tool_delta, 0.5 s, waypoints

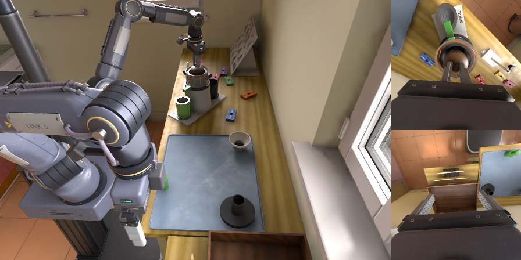R -111 430 283, 0 100 0, 7 0 100, 110. L -23 639 1270, 0 100 0, -47 0 88, 17. Base. Camera 909, -3 65 76, 100 5 0

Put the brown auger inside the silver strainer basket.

R500500500 L500500513501500442497 B500500500
